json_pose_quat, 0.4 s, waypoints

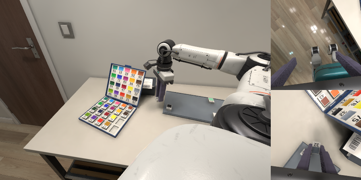R 308 -566 71, 0 0 -100, 74 -67 0, 25. L 288 100 318, 0 0 -100, 0 -100 0, 128. Base. Head -55 35. Camera 121 -72 476, 47 -67 -57, -82 -57 0
{"right": {"position": [0.308, -0.566, 0.071], "rotation": [0.001, 0.914, 0.406, -0.002], "gripper": 0.025}, "left": {"position": [0.288, 0.100, 0.318], "rotation": [0.000, 1.000, 0.001, 0.000], "gripper": 0.128}, "base": [0.000, 0.000, 0.000], "head": [-0.960, 0.610]}

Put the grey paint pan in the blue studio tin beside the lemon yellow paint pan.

{"right": {"position": [0.368, -0.439, 0.069], "rotation": [0.001, 0.787, 0.617, -0.002], "gripper": 0.019}, "head": [-0.958, 0.610]}
